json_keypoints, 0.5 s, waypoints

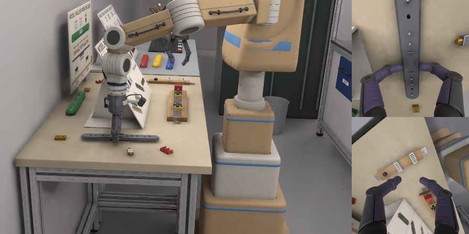R 297 -179 107, -1 0 -100, -86 51 1, 40, tips 0 -28 146, 0 28 147. L 460 451 1, 0 0 -100, -5 100 0, 31, tips 0 25 129, 0 -22 129. Base. Camera 256 1734 548, 2 -94 -34, -100 -4 4
{"right": {"points": [298.2, -178.8, 227.2, 323.2, -194.3, 107.1, 271.5, -163.9, 107.4], "thumb": [0.0, -28.2, 146.3], "index": [0.0, 28.4, 146.7]}, "left": {"points": [459.8, 450.7, 121.0, 458.5, 476.5, 1.1, 461.1, 425.8, 0.9], "thumb": [0.0, 25.3, 129.1], "index": [0.0, -22.1, 129.4]}, "base": [0.0, 0.0, 0.000]}

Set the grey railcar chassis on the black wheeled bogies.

{"right": {"points": [297.4, -178.8, 227.3, 323.2, -193.8, 107.3, 271.5, -163.9, 107.3], "thumb": [0.0, -28.1, 146.3]}, "left": {"points": [460.3, 451.0, 124.4, 458.9, 467.6, 4.4, 460.4, 434.6, 4.4], "thumb": [0.0, 21.9, 128.6], "index": [0.0, -17.7, 128.8]}, "base": [0.1, -0.1, 0.000]}
